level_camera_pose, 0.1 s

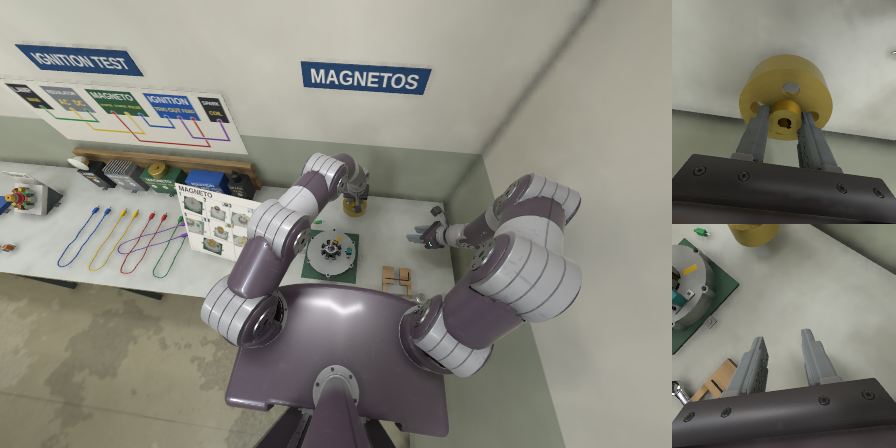R 296 754 386, -43 79 44, 72 1 69, 40. L 82 788 568, 5 97 25, -99 1 15, 35. Base. Camera 1688, 0 87 50, 100 0 0
R574688347457579544572501569040 L520697392505597525401501515035 B500500500

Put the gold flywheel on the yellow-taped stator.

R574689347457579544572501569040 L520691390510597523406501535000
